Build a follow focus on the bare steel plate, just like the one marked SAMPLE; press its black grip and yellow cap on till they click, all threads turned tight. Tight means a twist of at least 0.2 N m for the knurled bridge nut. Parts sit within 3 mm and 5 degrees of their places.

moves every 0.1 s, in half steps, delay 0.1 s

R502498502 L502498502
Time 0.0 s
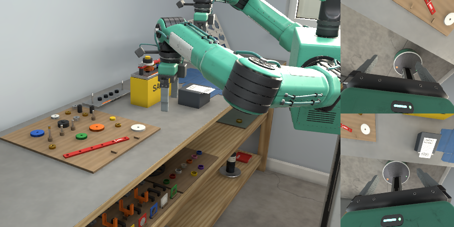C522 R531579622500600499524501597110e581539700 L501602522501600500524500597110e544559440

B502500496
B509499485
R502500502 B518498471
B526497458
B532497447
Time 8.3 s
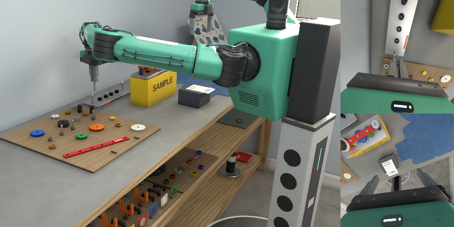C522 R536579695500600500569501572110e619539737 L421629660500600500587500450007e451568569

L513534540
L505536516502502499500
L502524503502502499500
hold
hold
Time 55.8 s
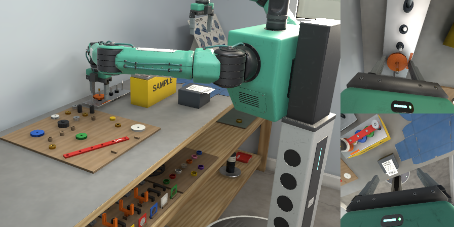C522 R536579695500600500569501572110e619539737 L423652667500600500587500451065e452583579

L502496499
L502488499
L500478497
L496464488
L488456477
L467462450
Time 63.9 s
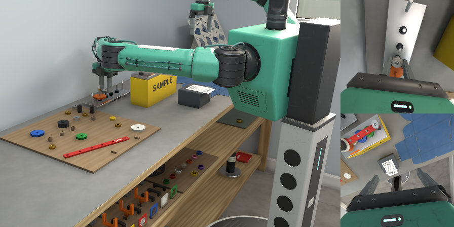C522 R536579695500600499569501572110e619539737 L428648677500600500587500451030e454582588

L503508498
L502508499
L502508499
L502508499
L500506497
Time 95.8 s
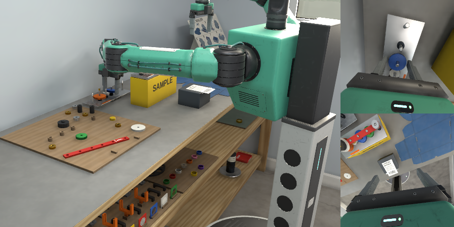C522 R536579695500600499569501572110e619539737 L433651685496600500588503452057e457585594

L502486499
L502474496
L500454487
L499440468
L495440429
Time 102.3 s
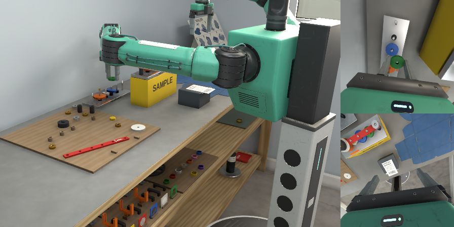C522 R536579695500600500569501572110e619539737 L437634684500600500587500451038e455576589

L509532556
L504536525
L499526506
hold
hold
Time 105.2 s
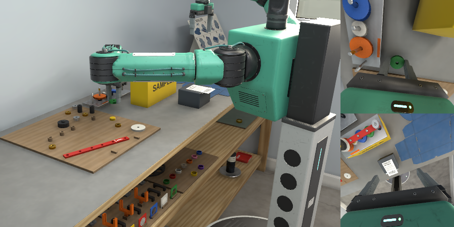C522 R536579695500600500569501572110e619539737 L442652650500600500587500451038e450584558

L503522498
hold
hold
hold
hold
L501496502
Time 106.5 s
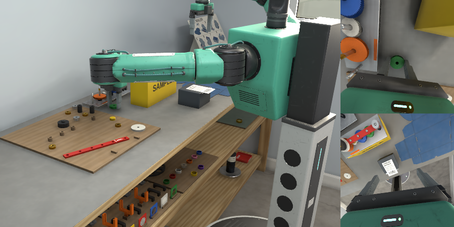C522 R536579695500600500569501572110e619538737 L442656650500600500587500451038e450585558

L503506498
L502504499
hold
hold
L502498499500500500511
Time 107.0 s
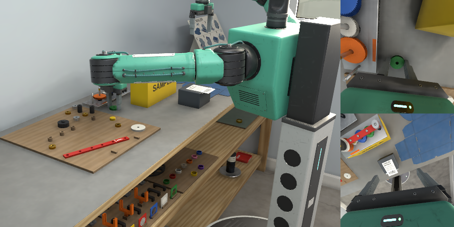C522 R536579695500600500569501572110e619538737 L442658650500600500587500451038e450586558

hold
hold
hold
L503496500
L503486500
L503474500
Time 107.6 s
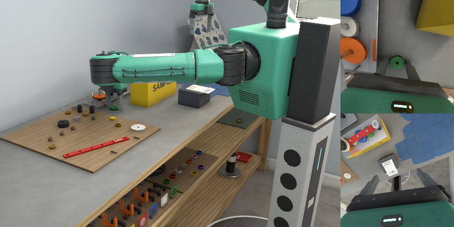C522 R536579695500600500569501572110e619538737 L442657650500600500587500451049e450586558

L501458504
L498444514500500500511
L494438535
L489438558
Re499502498 L485450574e505476581
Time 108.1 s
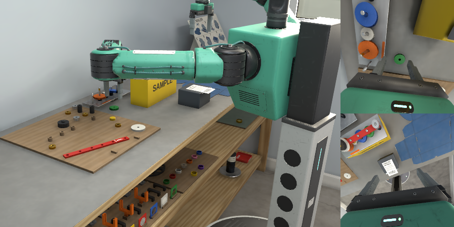C522 R536579695500600500569501572110e619538737 L440644655500600500587500451060e450582561

L482460583
L482470586
L482480583
L482500573
L487518560
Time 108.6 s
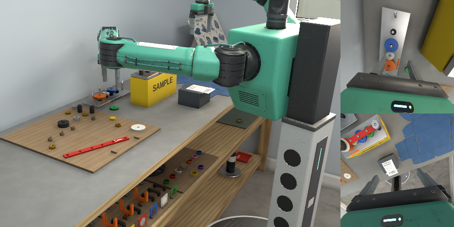C522 R536579695500600500569501572110e619538737 L435636678501600500587499451060e453578584

L494530535
L497532512
L500522500
hold
L502500499
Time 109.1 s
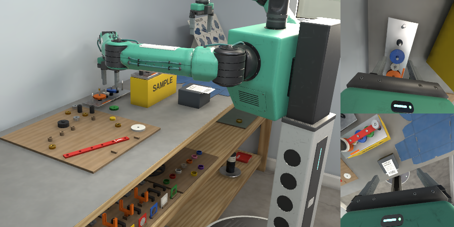C522 R536579695500600500569501572110e619538737 L433643685500600500587500451060e457582594

hold
hold
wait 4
L502498496
hold
hold
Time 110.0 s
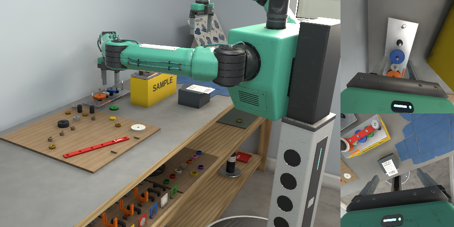C522 R536579695500600499569501572110e619538737 L433643685500600500587500451060e456582594

hold
L503510500488500507500e514494535
L504522502477500512500
L505526504478500514500
L502528499484500509500
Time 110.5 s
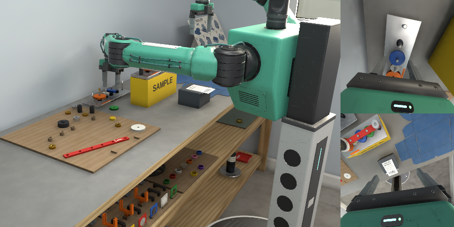C522 R536579695500600500569501572110e619538737 L433646685494599489587500451060e459581599

L499518496
L500506497498500501500
hold
hold
L502498499500500500460
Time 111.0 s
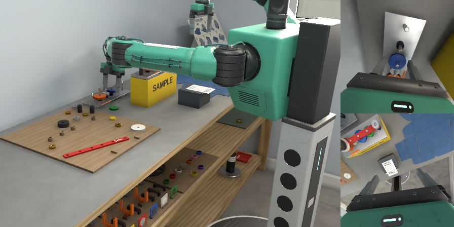C522 R536579695500600500569501572110e619538737 L433650685491598484587500451060e461583604

L502498499500500500460
L503498498500500500460
L502498496500500500490
L502498496500500500490
L500496497506500498490
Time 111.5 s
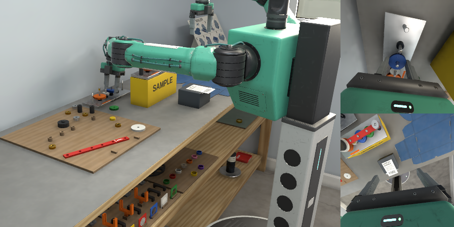C522 R536579695500600499570501572110e619538737 L433650685491598484587500451046e461583604

L500492497511500494500
L502488496514500492500
L502490496516500491500
L502490499514500492500
L502492499511500494500
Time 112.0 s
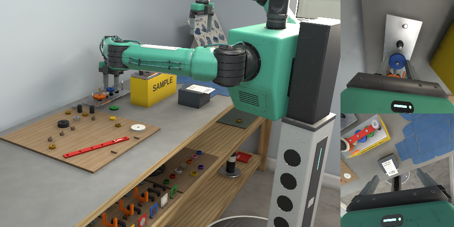C522 R536579695500600499569501572110e619538737 L433648685498600495587500451046e458583598

L502494499508500497500
L502496499503500498500
hold
hold
hold
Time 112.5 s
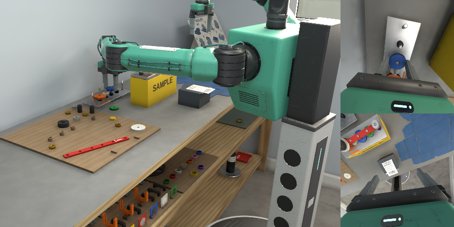C522 R536579695500600499569501572110e619538737 L433648685500600500587500451046e457584595

hold
L503500498
L503502500
L503504500
L503506500
L502506499
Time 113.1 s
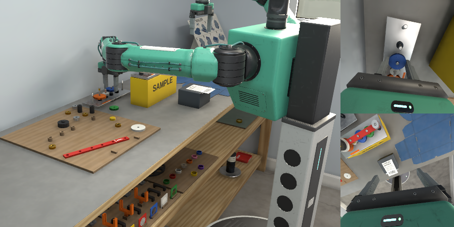C522 R536579695500600499569501572110e619538737 L434649686500600500587500451046e457585595

L502506499
L502506496
L502506496
L500504497
L502502499
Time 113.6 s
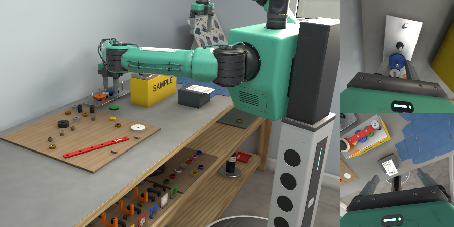C522 R536579695500600499569501572110e619538737 L433651685500600500587500451046e457586595

hold
hold
hold
hold
L500498497500500500511
hold
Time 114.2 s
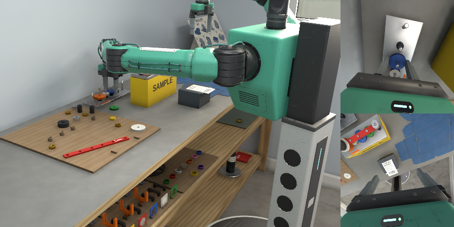C522 R536579695500600499569501572110e619538737 L433651685500600500587500451046e457586595

hold
hold
L503492498
L503482498
L505474504500504500500e504486509
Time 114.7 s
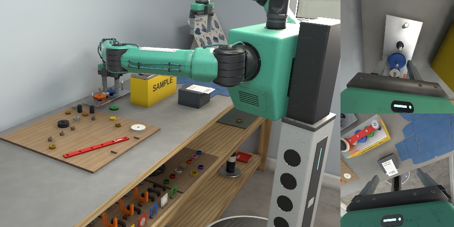C522 R536579695500600499569501572110e619538737 L433650685500600500587500451057e457586595

L508476511500512500500e507488520
L512482519501522502500e510494523
L514492522500528500500e513500528
L516500525500530500500e517504532
Re496504505 L516506525500530500500e515508534
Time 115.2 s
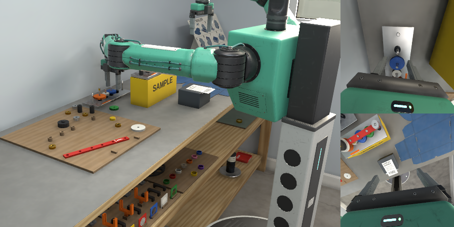C522 R536579695500600500569501572110e619539737 L436647690500600500577500436057e458583598

L513512520501526502495
L508522511501516502500
L505518506500508500500
L503510500
hold
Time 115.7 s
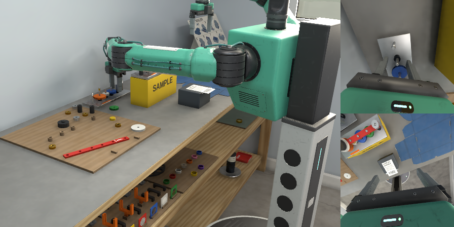C522 R536579695500600499569501572110e619539737 L438651694500600500565500424052e461586604

hold
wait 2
L502474496
L503450488
L505438464500504500500
L508442437500508500500
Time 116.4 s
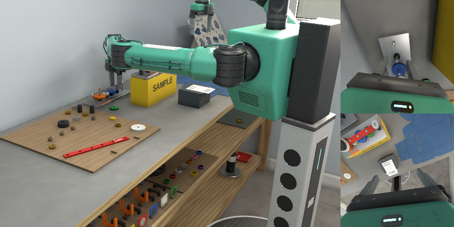C522 R536579695500600499569501572110e619539737 L438646693500600500565500424052e460583602

L507458415502510499500e468474417
L507480402500510500500
L509494398500510500500
L510502400499510498500
L510512403499510498500
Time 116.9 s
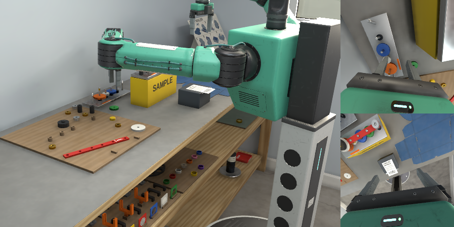C522 R536579695500600499569501572110e619539737 L440637671499600501558501418052e452578578

L509522411499510498500
L507538430499508498500
L505548454500506500500e498514461
L504548475
L503538490
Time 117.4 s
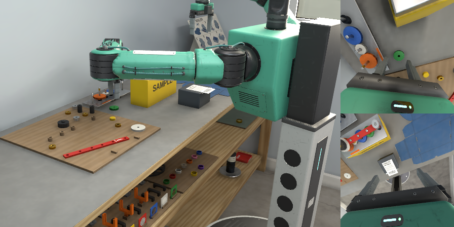C522 R536579695500600500570501572110e619539737 L442645650500600501551501414052e450581557

L503524498
hold
hold
L503498498
hold
hold
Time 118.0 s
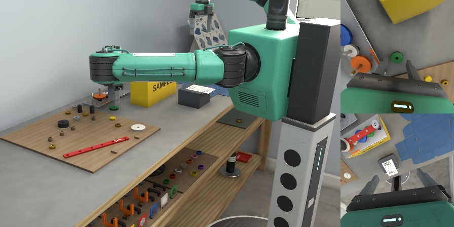C522 R536579695500600500569501572110e619539737 L442651649500600500551500414052e450584556

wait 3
L503498500
hold
hold
L503498500
hold
L502500499
L500510500
L501522502
L501526502
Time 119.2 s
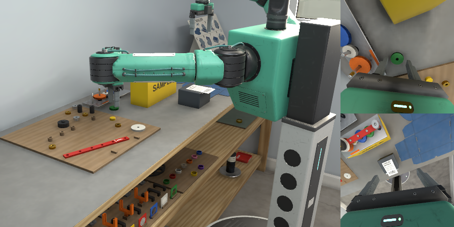C522 R536579695500600500569501572110e619539737 L442653649500600500551500414052e450584557

L501522502
L503512500
L502504499
hold
hold
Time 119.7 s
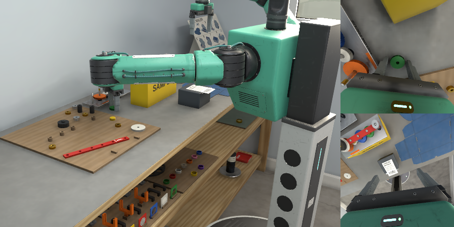C522 R536579695500600500569501572110e619539737 L442658649500600500551500414052e450587557

L502498499500500500460
L503498500500500500460
L503498500500500500460
hold
L502494499
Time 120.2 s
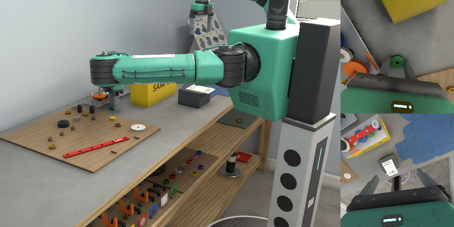C522 R536579695500600500569501572110e619539737 L442658650500600500551500414038e450587557

L503474500
L502448506500498500500
L501430524500492500500
L499426546500486500500e500468550
L499436568498478501500
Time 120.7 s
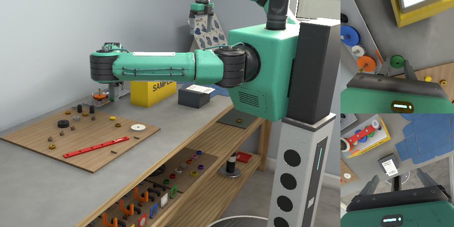C522 R536579695500600500569501572110e619539737 L441646653500600501555500416038e450583559

L498452584500472500500
L498468591500470500500
L497474592500468500500
L498480594500468500500
L497486592501470502500e534494602
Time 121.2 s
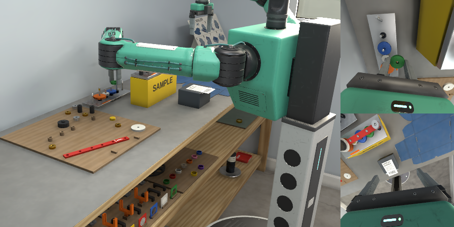C522 R536579695500600500569501572110e619538737 L440636677501600500575499434038e453578582

L498504581501474502500e536498595
L498520564501478502500
L499532538501486502500
L499534516501494502500
L501524502
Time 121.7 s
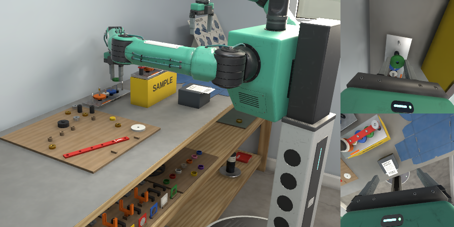C522 R536579696500600499569501572110e619539737 L439640695500600500587500450038e461579604

L500508497
L500500497
hold
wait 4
L502498496
hold
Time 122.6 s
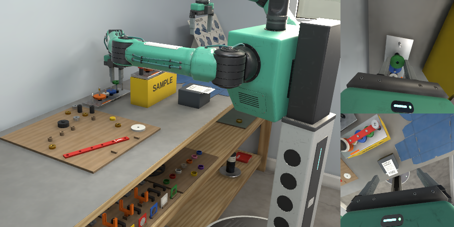C522 R536579695500600499569501572110e619539737 L439642695500600500587500450038e461581604

L500498497
hold
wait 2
L500502497
L500506497
L500508497
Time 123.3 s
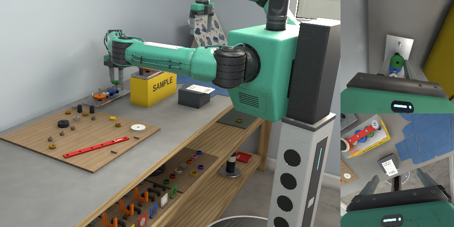C522 R536579695500600499569501572110e619539737 L439643695500600500587500450038e461582604

L502510499
L502510499
L502508499
L502506499
L502508499
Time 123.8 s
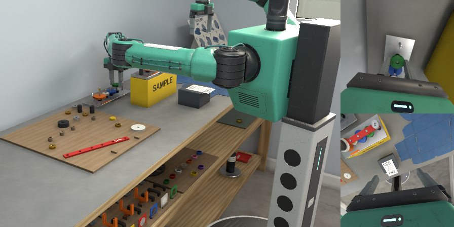C522 R536579695500600499569501572110e619539737 L439646695500600500587500450038e461583604

L502508499
L503508498
L503508498
L502508499
L500508497
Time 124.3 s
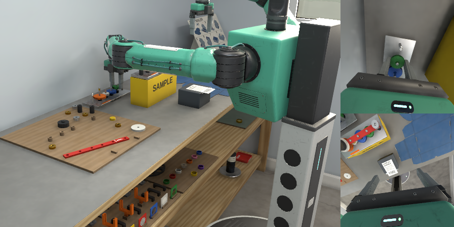C522 R536579695500600499569501572110e619539737 L439649695500600500587500450038e461585604

L500508497
L500508497
L503508498
hold
hold
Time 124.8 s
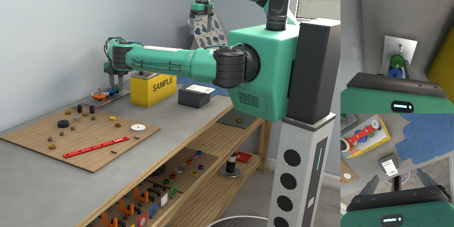C522 R536579695500600499569501572110e619539737 L439651695500600500587500451038e461586604

L500504497
hold
hold
L500500497
L500498497500500500511
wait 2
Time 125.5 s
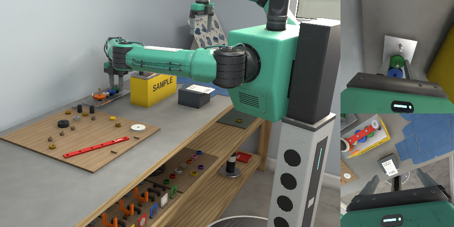C522 R536579695500600499569501572110e619539737 L439651695500600500587500450049e461586604

L503496498
hold
L502488499
L500476497
L497456490
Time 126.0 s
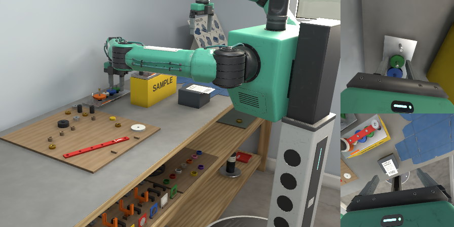C522 R536579695500600499569501572110e619539737 L439651695500600500587500450049e461586604

L489440478e492470486
Re498500501 L471438447e481466462
L452444419e473470433
L439464398
L435478393499500498487
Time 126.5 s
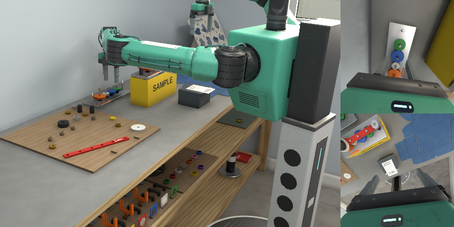C522 R536579695500600499570501572110e619539737 L432637685500600500587501451049e456578594

L434492392
L436500391500500500500e482500416
L436508391
L435512393
L437522395
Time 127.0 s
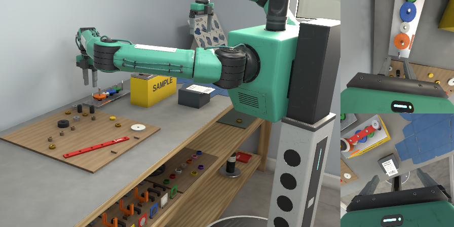C522 R536579695500600499570501572110e619539737 L414635655500600500587500451036e450578568

L438526397e499510438
L447532412
L461536434
L478540461
L490536480
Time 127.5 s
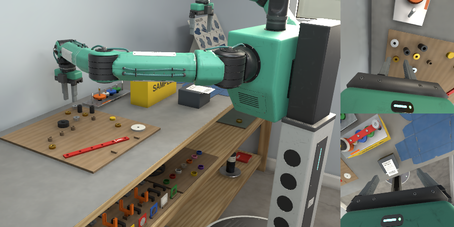C522 R536579695500600500569501572110e619539737 L398644630501600500587500450036e450582552

L500522493
L502506499
hold
hold
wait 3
L505496504
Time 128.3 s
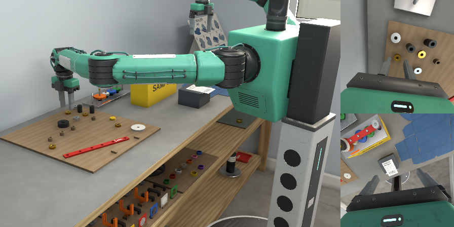C522 R536579695500600500569501572110e619539737 L396649627500600500587500451036e450584551

hold
hold
hold
L503510500
L504524502
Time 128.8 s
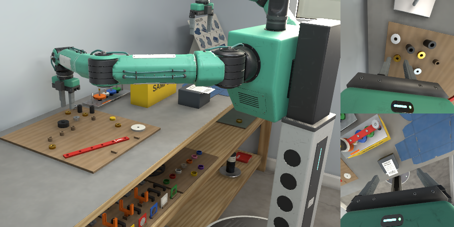C522 R536579695500600500569501572110e619539737 L396649628500600500587500451036e450584551

L504526502
L503520500
L503512500
hold
hold
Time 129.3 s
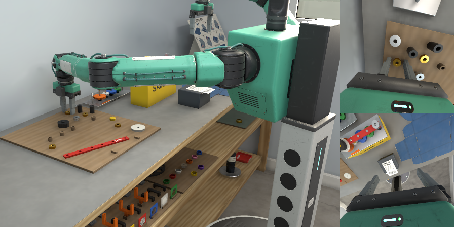C522 R536579695500600500569501572110e619539737 L397655628500600500587500450036e450587552

L503498498500500500464
hold
hold
hold
L503494500
L503486500
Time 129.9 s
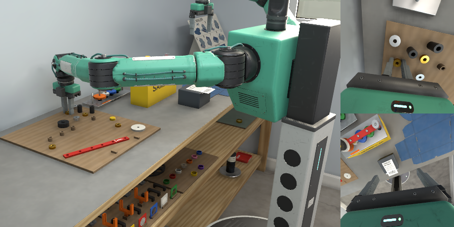C522 R536579695500600500569501572110e619539737 L397656628501600500587500450023e450587552

L504472502
L510454510e500478507
L520442523e498472517
L535440546e498476531
L547446567e499482546
